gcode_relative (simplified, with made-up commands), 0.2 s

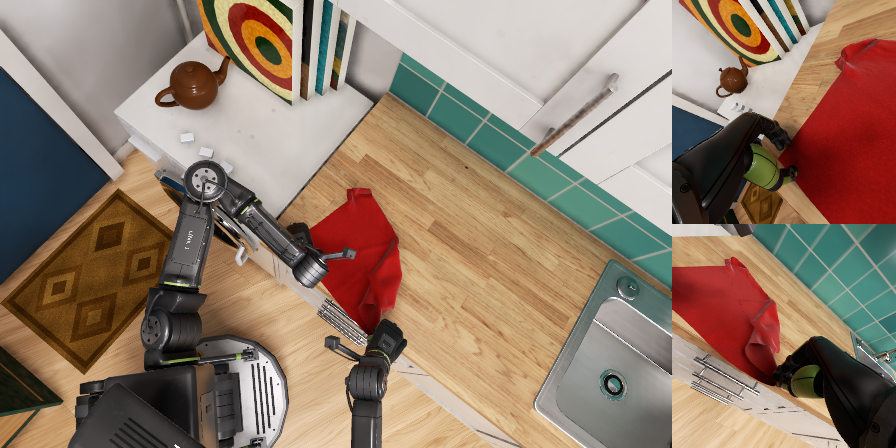R 494 150 993, 3 2 -100, 71 70 3, 0, tips 13 45 125, 24 49 125, 3 45 125, -10 43 56, -22 42 51. L 342 418 931, -2 2 -100, 14 -99 -2, 31, tips 15 -24 124, 24 -70 126, 7 -70 126, -10 -40 66, -21 -39 60. Camera 279 129 2083, 14 28 -95, 98 -14 10

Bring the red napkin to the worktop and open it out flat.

T1 G91 G1 X0.0 Y0.0 Z0.0 A0.0 B0.0 C0.0 S0.6
T2 G91 G1 X-0.7 Y-0.8 Z-6.4 A0.0 B0.0 C0.0 S31.4
